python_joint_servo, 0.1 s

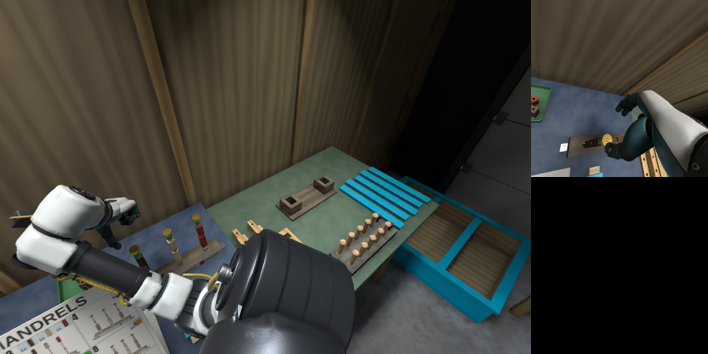R joints 23 13 108 -24 -113 53, 444 -384 1058, 0 0 -100, 36 -93 0, 60, tips 15 10 124, 24 84 126, 6 84 125, -10 41 65, -21 39 59. Torso joints 446. Base. Head -79 40. Camera 8 -87 1559, 15 -75 -64, -98 -20 0
arm.servo_j([0.395, 0.220, 1.885, -0.414, -1.967, 0.923])
arm.gripper.move(0.060)
arm.move_thumb(0.015, 0.010, 0.124)
arm.move_index(0.024, 0.084, 0.126)
arm.move_middle(0.006, 0.084, 0.125)
arm.move_ring(-0.010, 0.041, 0.065)
arm.move_little(-0.021, 0.039, 0.059)
torso.move(0.446)
base.move(0.000, 0.000, 0.000)
head.move(-1.370, 0.694)

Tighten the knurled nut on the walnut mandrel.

arm.servo_j([0.496, 0.323, 1.848, -0.247, -1.954, 0.808])
arm.move_thumb(0.015, 0.009, 0.124)
arm.move_index(0.024, 0.085, 0.126)
arm.move_middle(0.006, 0.084, 0.126)
arm.move_ring(-0.010, 0.040, 0.065)
head.move(-1.368, 0.694)
